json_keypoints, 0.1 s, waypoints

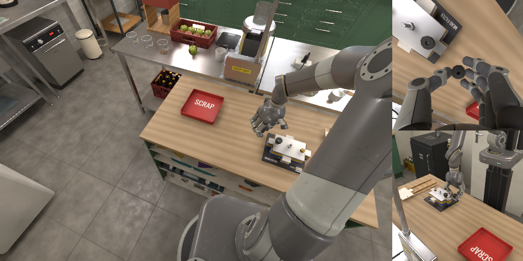R 567 -17 1006, 0 0 -100, -49 87 0, 28, tips 0 -24 176, 30 19 177, 0 27 179, -30 18 178. Base. Camera 8 175 1728, 53 14 -83, 26 -97 0
{"arm": {"points": [567.1, -16.2, 1125.7, 578.3, -37.5, 1005.7, 554.9, 4.2, 1005.7], "thumb": [0.0, -24.4, 175.9], "index": [30.3, 19.2, 177.1], "middle": [0.0, 26.7, 178.7], "ring": [-30.3, 18.4, 177.6]}, "base": [0.0, 0.0, 0.000]}

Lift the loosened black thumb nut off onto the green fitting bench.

{"arm": {"points": [573.3, 29.7, 1070.5, 580.5, 15.7, 950.4, 565.2, 43.9, 950.5], "thumb": [0.0, -21.0, 174.8], "index": [30.3, 19.6, 177.8], "middle": [0.0, 18.9, 176.5], "ring": [-30.3, 18.8, 177.7]}}
